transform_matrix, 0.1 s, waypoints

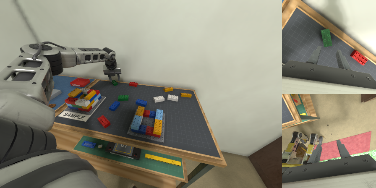R 343 -320 184, 0 0 -100, 33 -94 0, 48. L 538 559 74, 26 24 -94, 68 -73 0, 48. Base. Camera 113 48 405, 67 44 -59, 55 -84 0
right matrix: 0.943 0.332 0.003 0.343 0.332 -0.943 -0.002 -0.320 0.002 0.003 -1.000 0.184; gripper: 0.048
left matrix: 0.685 0.682 0.255 0.538 0.640 -0.731 0.237 0.559 0.348 0.001 -0.938 0.074; gripper: 0.048
base: 0.000 0.000 0.000

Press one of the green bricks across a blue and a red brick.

right matrix: 0.941 0.339 0.009 0.343 0.339 -0.941 -0.001 -0.320 0.008 0.004 -1.000 0.184
left matrix: 0.560 0.799 0.220 0.547 0.742 -0.602 0.296 0.576 0.369 -0.002 -0.930 0.074
base: 0.000 0.000 -0.001
